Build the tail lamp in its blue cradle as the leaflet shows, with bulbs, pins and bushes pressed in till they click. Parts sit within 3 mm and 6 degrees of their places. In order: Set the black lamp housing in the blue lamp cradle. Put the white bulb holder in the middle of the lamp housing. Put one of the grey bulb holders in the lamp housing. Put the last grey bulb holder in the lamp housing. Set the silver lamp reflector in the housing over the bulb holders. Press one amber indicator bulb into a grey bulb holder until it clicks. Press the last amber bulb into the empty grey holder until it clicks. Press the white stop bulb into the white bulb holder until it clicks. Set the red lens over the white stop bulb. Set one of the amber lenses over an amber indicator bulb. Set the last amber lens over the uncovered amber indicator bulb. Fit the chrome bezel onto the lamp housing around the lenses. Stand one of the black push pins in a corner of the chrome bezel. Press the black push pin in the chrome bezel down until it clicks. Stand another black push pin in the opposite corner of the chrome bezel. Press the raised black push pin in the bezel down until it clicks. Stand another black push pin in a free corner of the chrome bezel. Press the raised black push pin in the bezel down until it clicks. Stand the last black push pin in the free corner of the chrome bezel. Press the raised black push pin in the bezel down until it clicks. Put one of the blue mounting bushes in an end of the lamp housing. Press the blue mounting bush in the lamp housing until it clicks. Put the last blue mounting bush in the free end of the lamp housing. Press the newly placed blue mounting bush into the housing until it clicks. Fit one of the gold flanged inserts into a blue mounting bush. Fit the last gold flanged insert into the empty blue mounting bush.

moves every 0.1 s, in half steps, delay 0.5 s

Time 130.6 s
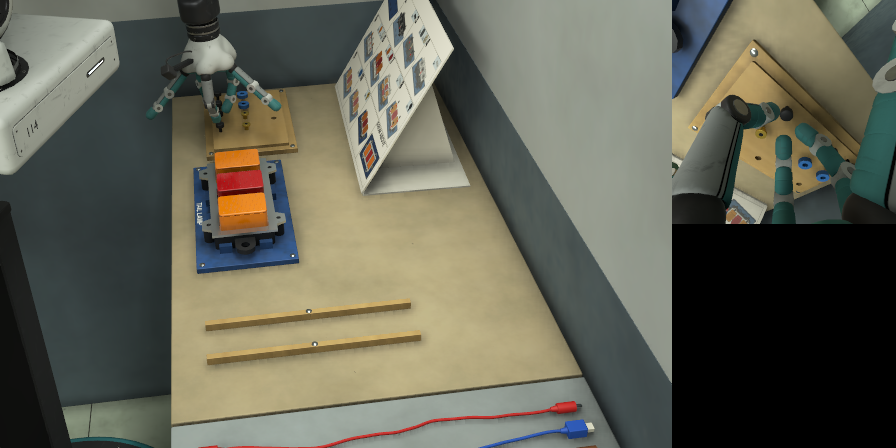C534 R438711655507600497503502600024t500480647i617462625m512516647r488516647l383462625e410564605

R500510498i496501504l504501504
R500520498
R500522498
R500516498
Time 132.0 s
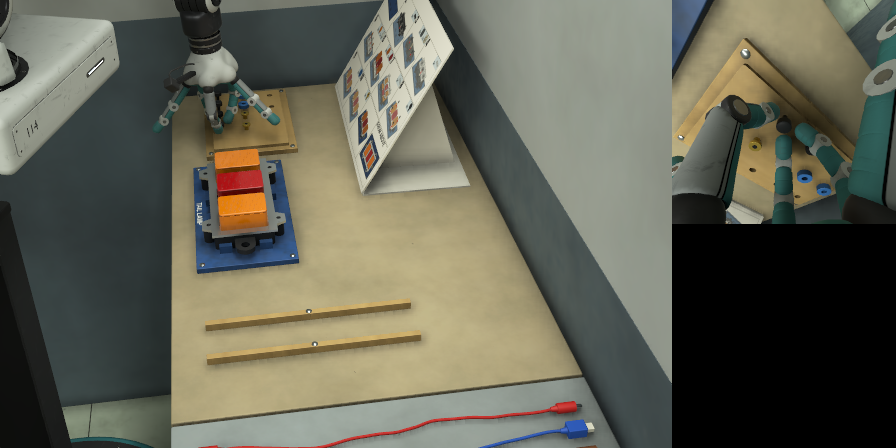C534 R438716655506600498503502600023t500481647i611464631m511515647r488516647l389464631e411567607

R497464478498496500500i499500501m499499499r501499499l501501501
R498458456498492500500t500502499i498501502m499498499l502501502
R498462430500486500500i498501502r501499500l503501503
R495470410500480500500i498501502
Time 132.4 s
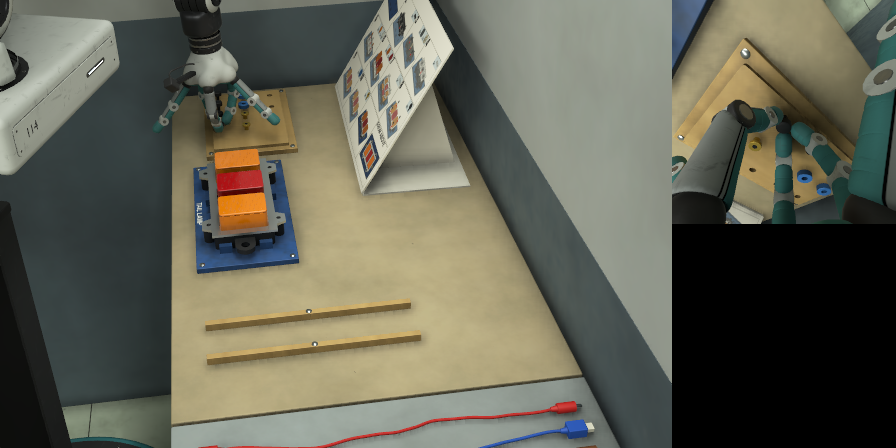C534 R438716655506600498503502600014t500485646i611464631m509512646r490513646l389464631e411566606

R494478401500474500500
R496484400500472500500
R496488400500472500500
R496490400498474500500
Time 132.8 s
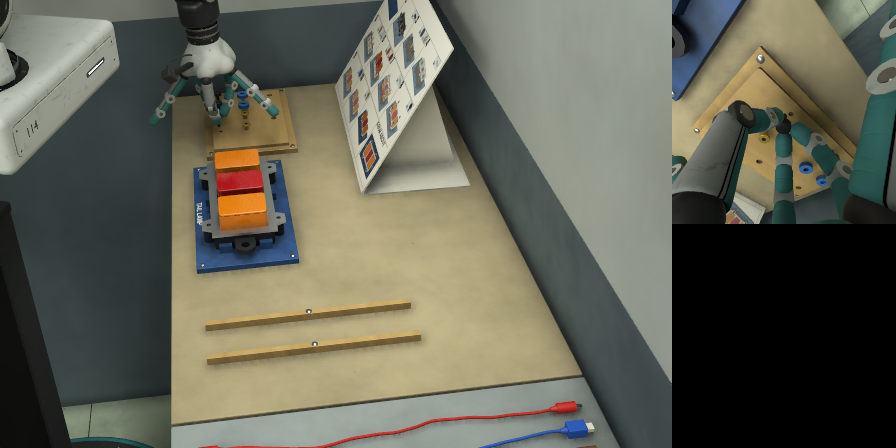C534 R438709651507600498500502600013t500486646i611464631m509512646r491513646l389464631e410560603

R495498406498478500500
R495506418500482500500
R497516444500490500500
R498524470498496500500
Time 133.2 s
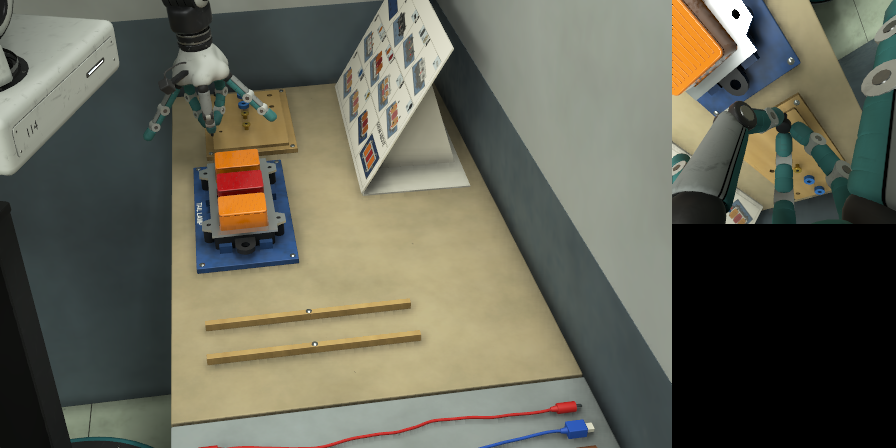C534 R438704628507600500480502598013t500486646i609465633m509511646r491513646l391465633e412547590

R499516490
R500504498
hold
hold
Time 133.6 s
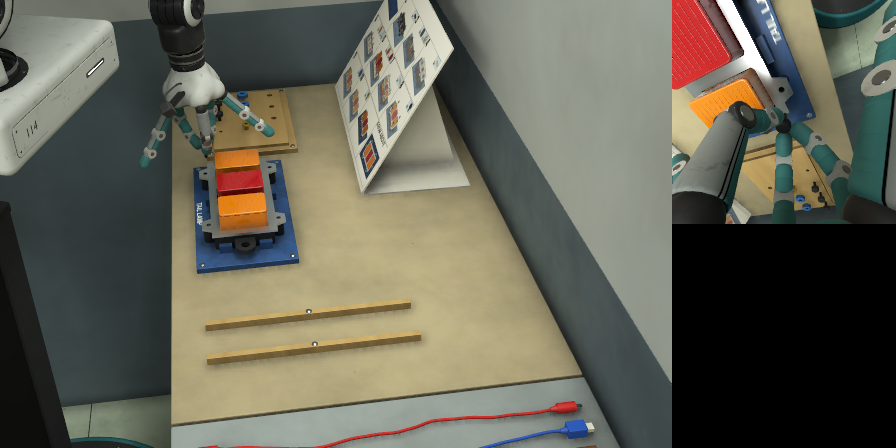C534 R437705609507600501465501594013t500486646i609465633m509511646r491513646l392465633e416545585

R498502498
R498506498
R498508498
R498506500
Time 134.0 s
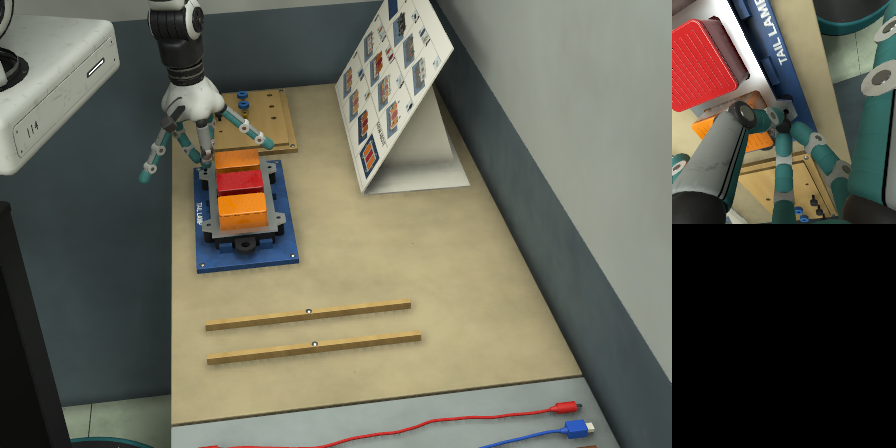C534 R437708607507600500464502593013t500486646i609465633m509511646r491513646l392465633e417546586

R498506498
R498506498
R498504498t500502499m499500500r501498499
R498502498
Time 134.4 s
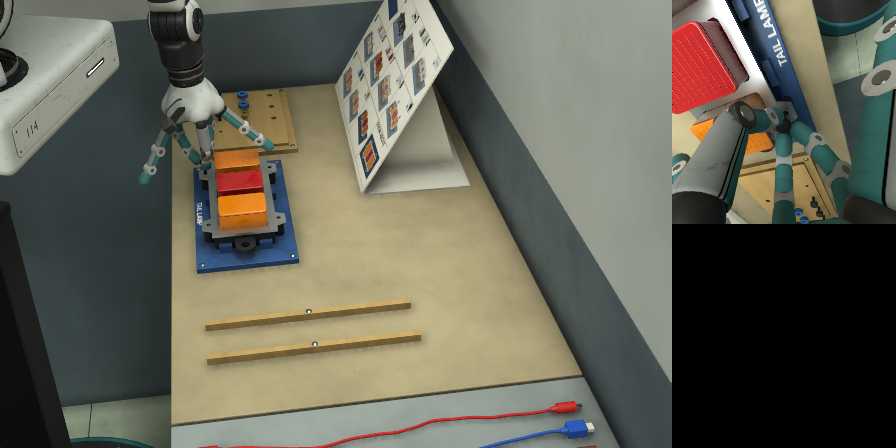C534 R437708607507600500464502593013t500486646i609465633m509511646r491513646l392465633e417547586

hold
hold
Rt500501500r501499500
Rt500499500m500499500r500500501
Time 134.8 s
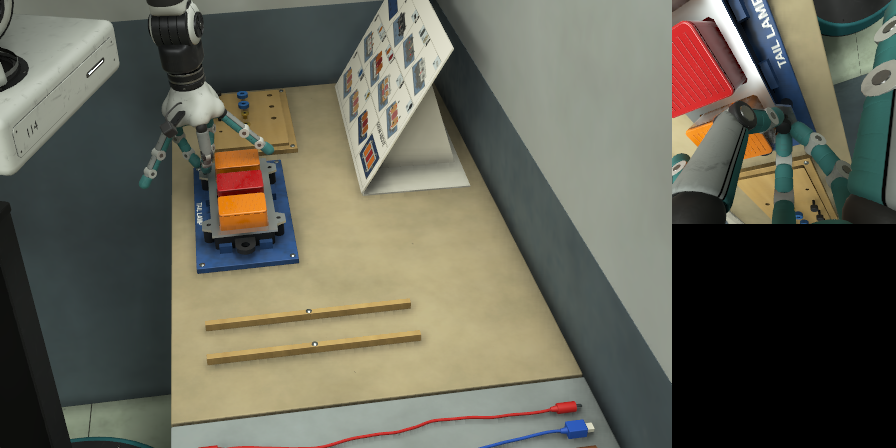C534 R437710607507600500464502593013t500486646i609465633m509511646r491513646l392465633e418548587

Rm501500500r500501500
Rt500499500m501501500r499501500
Rt500499500r499501499
Rt500498500m501502500r499502500
Rt500496500m502504500r498503500
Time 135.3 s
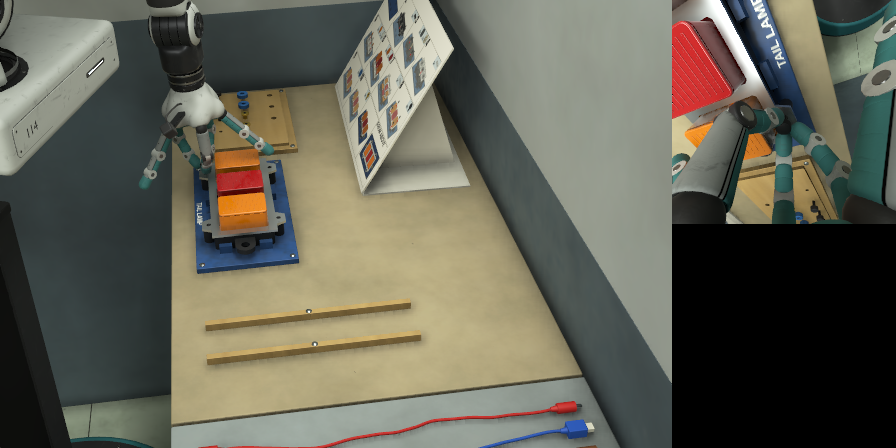C534 R437710607507600500464502593013t500486646i609465633m508512647r491512646l392465633e418549587

Ri502499498l498499498
Rt500497500i503499497m502502500l497499497
Rl497499497
R498492498i503499497l496499496
